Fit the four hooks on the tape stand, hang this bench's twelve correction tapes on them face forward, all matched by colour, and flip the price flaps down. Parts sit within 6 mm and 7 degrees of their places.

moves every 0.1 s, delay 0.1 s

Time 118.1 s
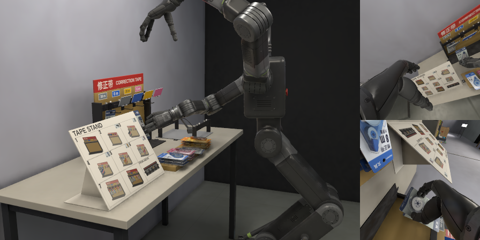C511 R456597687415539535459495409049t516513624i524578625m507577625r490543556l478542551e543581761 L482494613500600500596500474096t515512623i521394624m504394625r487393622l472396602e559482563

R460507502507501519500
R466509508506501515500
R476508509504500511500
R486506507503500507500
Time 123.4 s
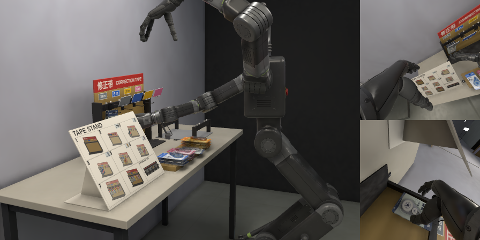C511 R438595691414533538459499409067t515505625i524588626m507587626r490540566l479539560e537573757 L482494613500600501596500474096t515512623i521394624m504394625r487393622l472396602e559482563

R541495506492500480500
R546500513492500480500
R549504517492500480500
R550506519492501481500
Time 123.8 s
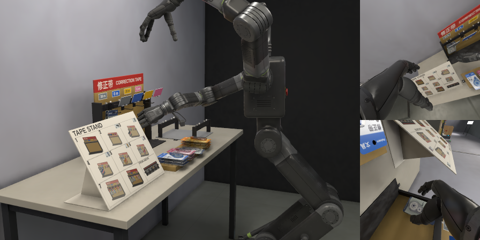C511 R457596694426559532460500408067t515505625i524588626m507587626r490540566l479539560e540568769 L482494613500600501596500474096t515512623i521394624m504394625r487393622l472396602e559482563

R550507520491501481500
R551508520491501480500
R551508520491501480500
R550509520492501480500
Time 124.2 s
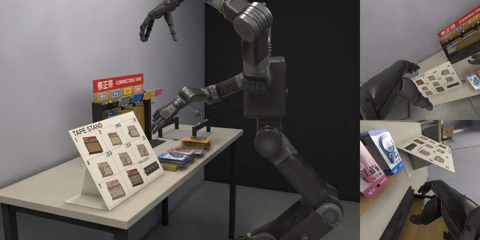C511 R478600701444580524460499408067t515505625i524588626m507587626r490540566l479539560e549568782 L482494613500600501596500474096t515512623i521394624m504394625r487393622l472396602e559482563

R550509521492501480500
R550508520492501480500
R550509520491501480500
R549510519491501480500
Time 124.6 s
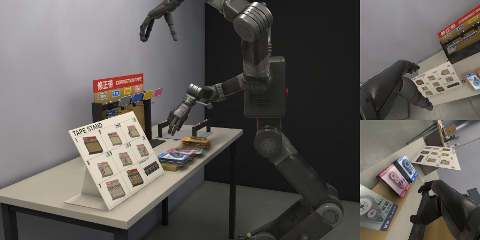C511 R500604708468594514460500408067t515505625i524588626m507587626r490540566l479539560e560566793 L482494613500600501596500474096t515512623i521394624m504394625r487393622l472396602e559482563

R545513516491501480500
R539515511492501481500
R528516505494501484500
R517514501495501488500
